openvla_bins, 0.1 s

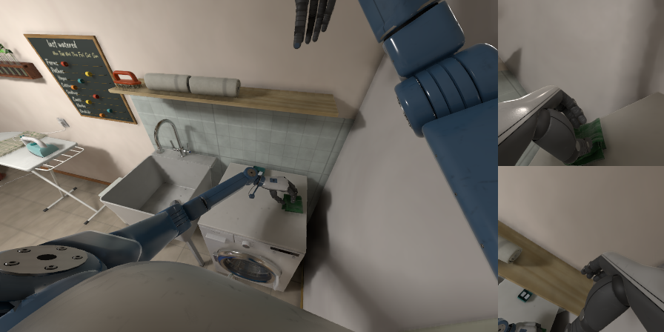R 167 -408 535, 0 75 66, 34 -62 70, 136, tips 21 -16 175, 30 148 177, 6 149 178, -18 150 173, -40 147 146. L 224 202 971, 48 71 50, -87 33 36, 33, tips 21 -39 177, 30 -94 178, 6 -94 178, -17 -94 173, -39 -97 155. Camera 868, 0 -75 -67

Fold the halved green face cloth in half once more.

128 128 128 128 128 128 255 128 128 128 128 128 128 128 128 128 128 128 128 128 128 128 131 126 130 124 111 123 79 128 128 128 128 128 128 128 128 128 128 128 128 128 128 128
